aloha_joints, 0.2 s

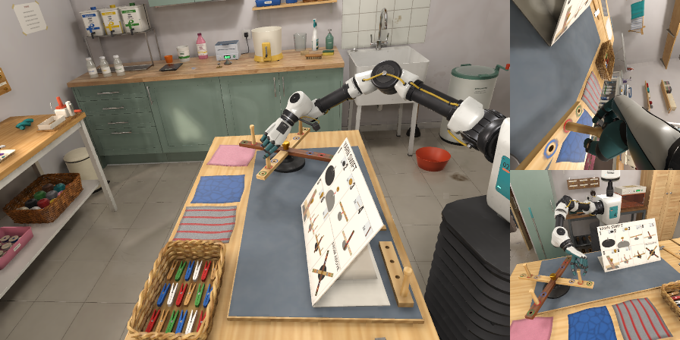R joints -44 126 64 25 38 36, 624 -532 152, 53 -31 -79, 48 88 -3, 19, tips 15 23 124, 15 70 126, 7 44 71, -10 41 63, -21 39 59. Torso joints 277. Base. Camera 770 611 770, -7 -86 -51, -99 14 -10
[-0.768, 2.203, 1.115, 0.431, 0.664, 0.633, 0.20, 0.015, 0.023, 0.124, 0.015, 0.070, 0.126, 0.007, 0.044, 0.071, -0.010, 0.041, 0.063, -0.021, 0.039, 0.059, 0.277, 0.000, 0.000, 0.000]

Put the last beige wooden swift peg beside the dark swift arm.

[-0.768, 2.203, 1.114, 0.431, 0.664, 0.632, 0.19, 0.015, 0.023, 0.124, 0.016, 0.071, 0.126, 0.007, 0.043, 0.074, -0.010, 0.041, 0.065, -0.021, 0.039, 0.059, 0.277, 0.000, 0.000, 0.000]
